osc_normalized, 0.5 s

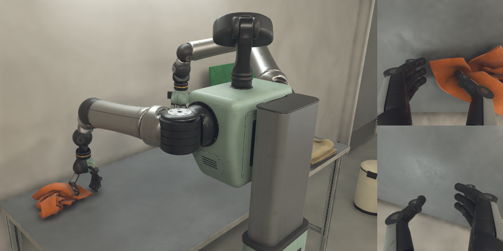R 504 -178 281, 1 1 -100, -49 87 0, 59, tips 0 -39 145, 23 37 146, 0 37 147, -23 37 147. L 676 204 27, 1 2 -100, 4 100 2, 56, tips 0 38 145, 23 -37 147, 0 -36 147, -23 -36 147. Base. Camera -601 885 814, 66 -67 -34, -71 -71 2

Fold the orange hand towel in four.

[-0.001, -0.002, 0.000, 0.000, 0.000, 0.000, 0.05, 0.000, 0.000, 0.000, 0.000, 0.000, 0.000, 0.000, 0.000, 0.000, 0.000, 0.000, 0.000, 0.022, 0.007, -0.016, -0.012, 0.003, 0.134, 0.12, 0.000, 0.000, 0.000, 0.000, 0.000, 0.000, 0.000, 0.000, 0.000, 0.000, 0.000, 0.000, 0.000, 0.000, 0.000]
